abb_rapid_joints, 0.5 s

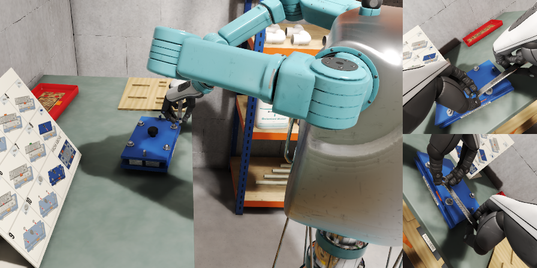R joints 103 34 -123 88 93 -24 5, 562 -132 81, 0 0 -100, 67 75 0, 0, tips 16 42 106, 19 51 108, 7 45 63. L joints 99 3 -111 94 52 -82 133, 510 -32 108, 11 -18 -98, -89 -46 -2, 16, tips 15 -31 125, 24 -61 125, 7 -62 126. Torso joints 315. Base. Camera -35 855 635, 41 -77 -49, -87 -49 5
T_ROB_R: MoveAbsJ [103.4,34.3,-123.1,88.4,93.1,-24.0,5.3], vmax, fine, tool0;
T_ROB_R: g_MoveTo 0.0;
T_ROB_R: Set_thumb [16.5,41.6,105.9];
T_ROB_R: Set_index [19.2,50.8,108.1];
T_ROB_R: Set_middle [6.6,44.9,63.1];
T_ROB_L: MoveAbsJ [99.0,2.5,-111.4,94.3,51.8,-81.9,133.3], vmax, fine, tool0;
T_ROB_L: g_MoveTo 15.8;
T_ROB_L: Set_thumb [15.2,-30.8,124.6];
T_ROB_L: Set_index [23.7,-61.0,125.3];
T_ROB_L: Set_middle [6.9,-62.1,125.5];
Set_torso [314.9];
Set_base [0.0,0.0,0.0];

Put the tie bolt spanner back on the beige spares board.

T_ROB_R: MoveAbsJ [103.2,34.4,-123.0,88.2,93.4,-24.1,4.9], vmax, fine, tool0;
T_ROB_R: g_MoveTo 0.2;
T_ROB_R: Set_thumb [18.3,48.5,102.6];
T_ROB_R: Set_index [20.5,43.7,103.9];
T_ROB_R: Set_middle [6.6,44.7,63.4];
T_ROB_L: MoveAbsJ [99.0,2.5,-111.2,94.0,52.2,-81.8,132.7], vmax, fine, tool0;
T_ROB_L: g_MoveTo 13.1;
T_ROB_L: Set_thumb [15.3,-32.8,124.0];
T_ROB_L: Set_index [23.6,-60.4,125.2];
T_ROB_L: Set_middle [6.8,-60.0,124.3];
Set_base [20.7,-33.8,0.2];
